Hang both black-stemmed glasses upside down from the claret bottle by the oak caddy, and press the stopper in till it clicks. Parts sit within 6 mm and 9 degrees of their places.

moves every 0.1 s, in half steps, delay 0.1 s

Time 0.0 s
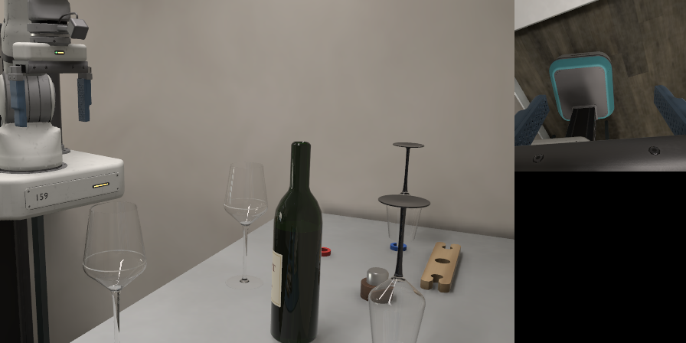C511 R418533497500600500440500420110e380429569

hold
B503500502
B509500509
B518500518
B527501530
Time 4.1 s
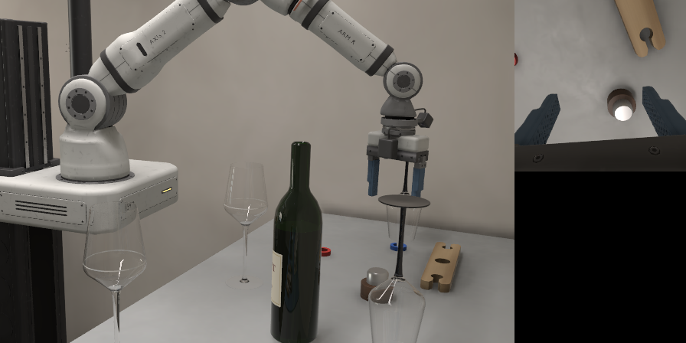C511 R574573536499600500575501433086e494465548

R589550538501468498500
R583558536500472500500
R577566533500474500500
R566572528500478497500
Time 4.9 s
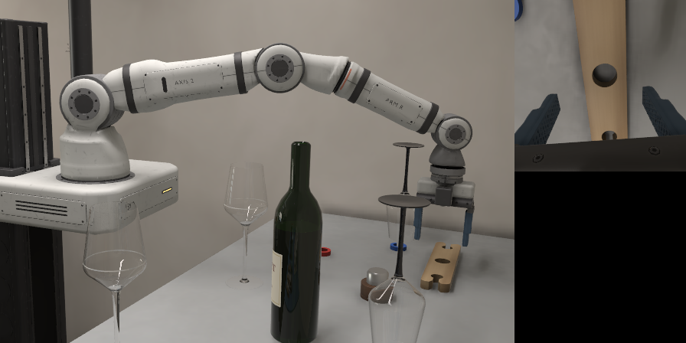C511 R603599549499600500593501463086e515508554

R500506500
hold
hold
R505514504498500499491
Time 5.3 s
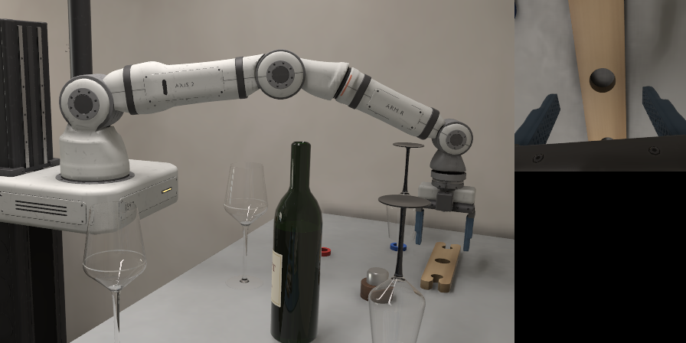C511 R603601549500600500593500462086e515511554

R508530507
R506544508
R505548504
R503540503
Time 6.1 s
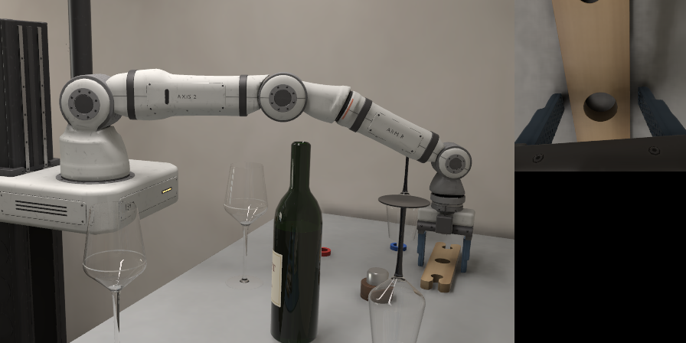C511 R604613551500600500593500462077e517523555

R500500500500502500470
hold
R499498502500500500500
hold
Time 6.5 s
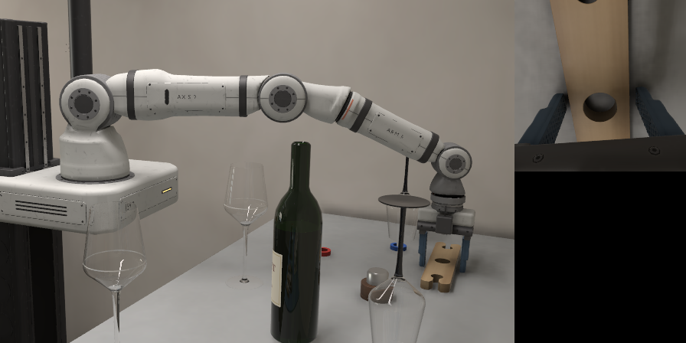C511 R604613551500600500592500462063e517523555

hold
R500500500
hold
hold
R495480496
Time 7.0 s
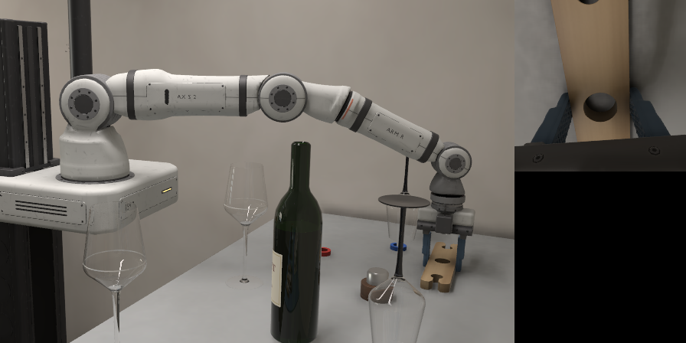C511 R604613551500600500592500462056e517523555

R489458491
R479428476
R464412463
R451402449
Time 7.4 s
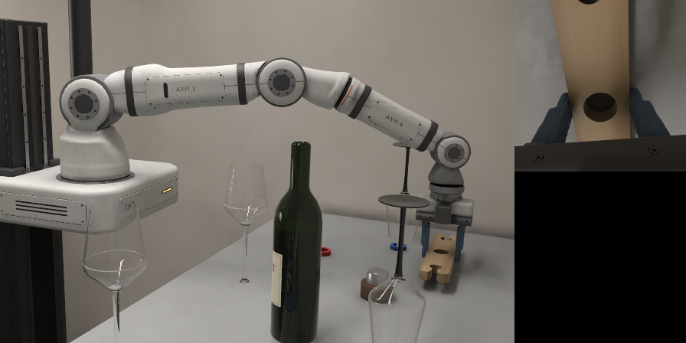C511 R601603547501600500592499462056e514505553

R441404443
R435408438499500502500
R433412436
R430416434
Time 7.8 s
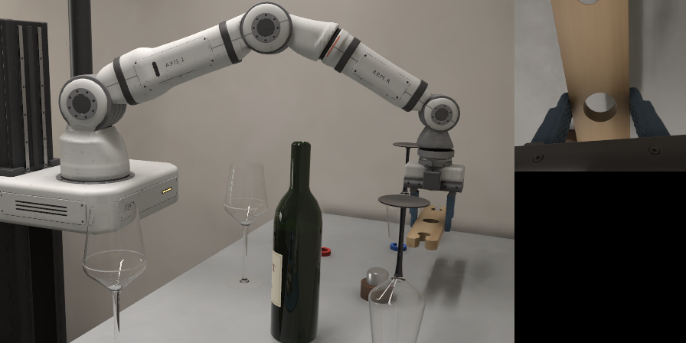C511 R589583534501600499592499462056e504481546

R430416431499498502500
R430418431497498503500
R432418432
R430418434
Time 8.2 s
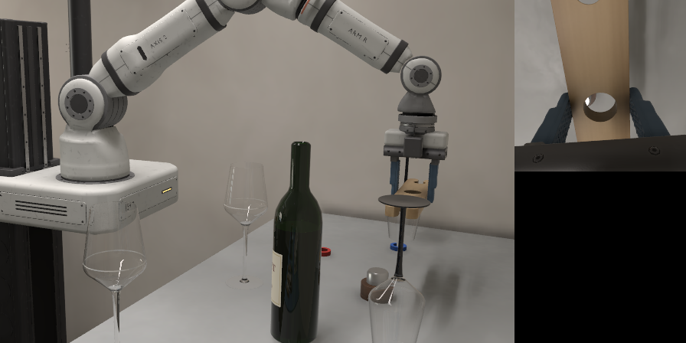C511 R575565519500600498593499463056e491465540

R429418432499498502500
R427418431
R428420434499500502500
R428420434
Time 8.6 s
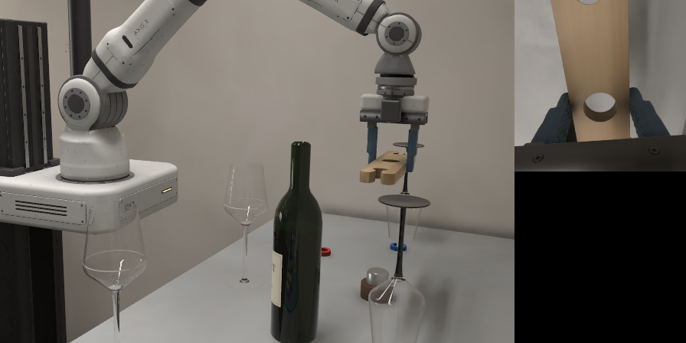C511 R560548504500600498593500464056e477453536

R425420434
R422424434500502500500
R420430433500504500500
R416446432502504501500
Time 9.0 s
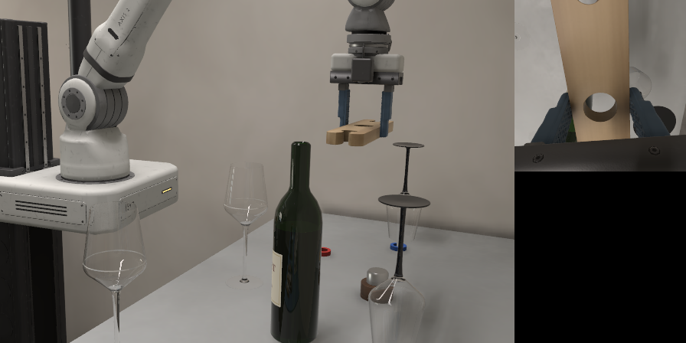C511 R544531489500600498593499462056e464445533

R415464431503504500500
R419496434
R427522444500502500500
R451536462500502500500
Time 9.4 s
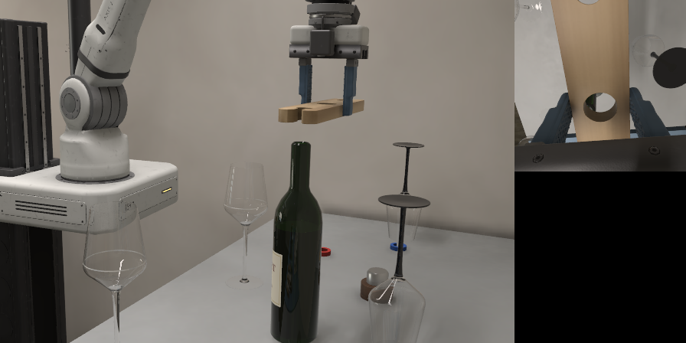C511 R526527474500600500592500460056e455442529

R473534479
R489520491
R497504497
hold
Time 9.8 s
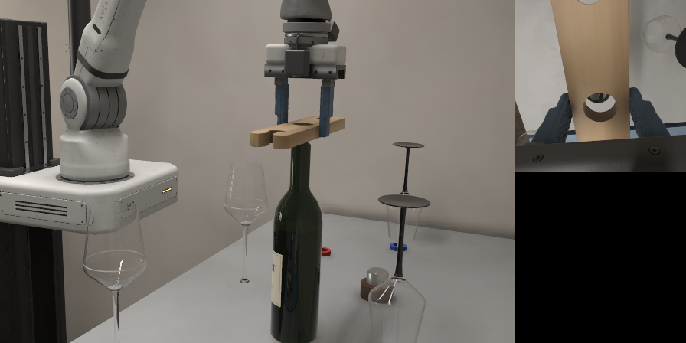C511 R521532469500600500591500460056e455442528

hold
R499508504
R498516509502500501500
R499522507
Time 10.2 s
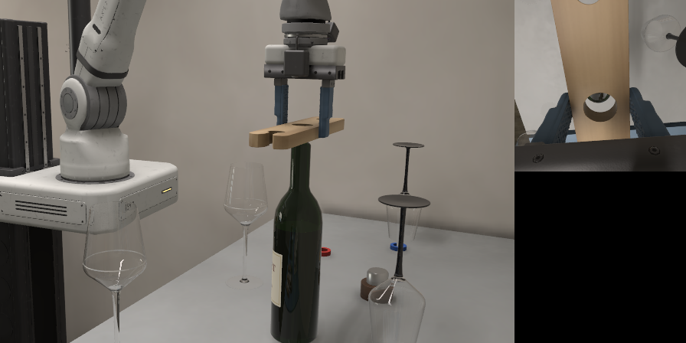C511 R521534470500600500591500460056e455442528

R500528503
R500542500
R500554500
R500558500
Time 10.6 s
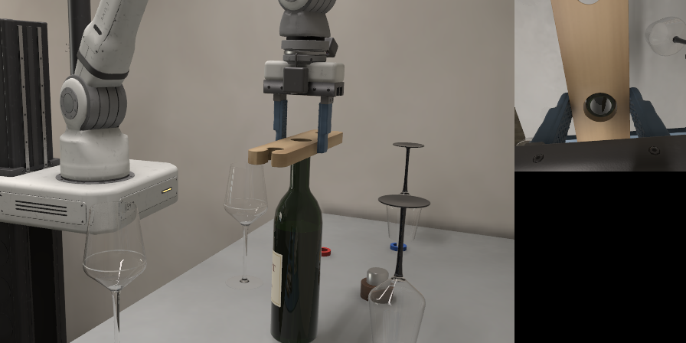C511 R521540471500600500591500460056e456443526

R500552500
R500540500
R500522500
R499510502
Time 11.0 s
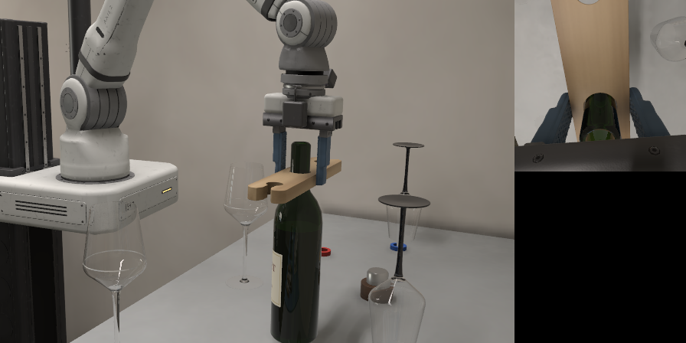C511 R521552471500600500591500460056e460446523

hold
hold
R500500500500500500522
hold
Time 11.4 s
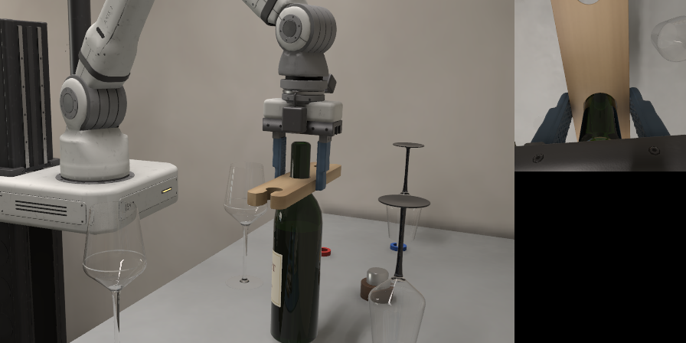C511 R521552471500600500591500460056e460446523

hold
hold
hold
hold
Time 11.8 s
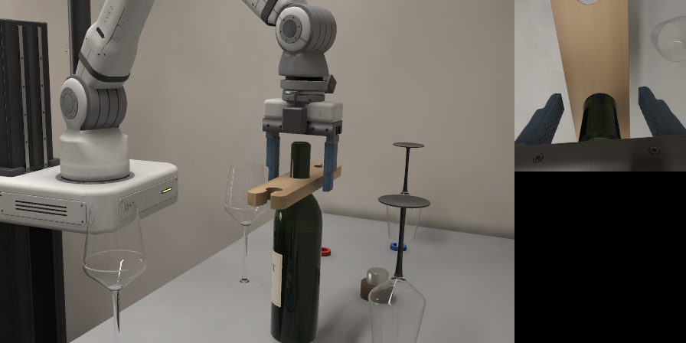C511 R521552471500600500591500460078e460447523

R499498502500500500526
R500482503
R505460507
R516438522
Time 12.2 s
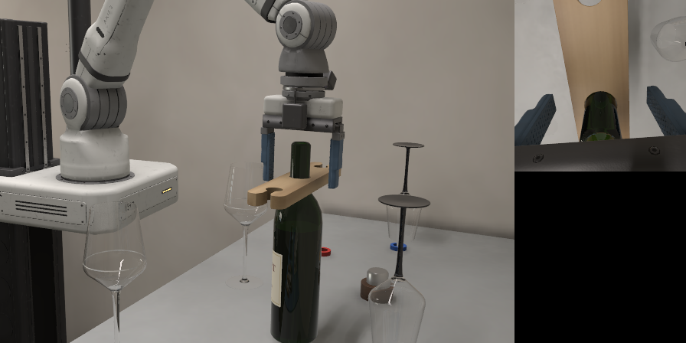C511 R521550471500600500591500460100e460446524

R529426536
R546432532
R563446516503498500500
R581468486503496500500
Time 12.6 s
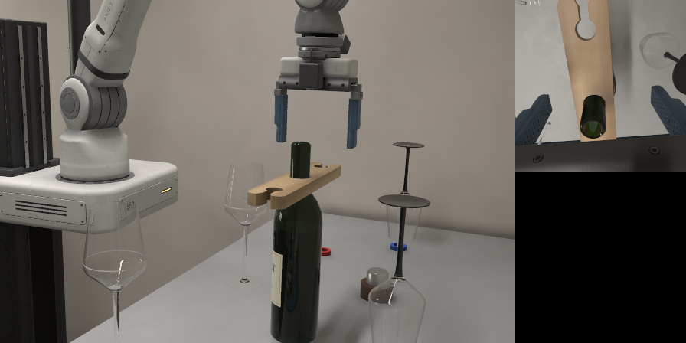C511 R529535477500600500592500460104e458443529

R591486463500496500500
R591508447500494500500
R585528439500494500500
R570552442498494499500
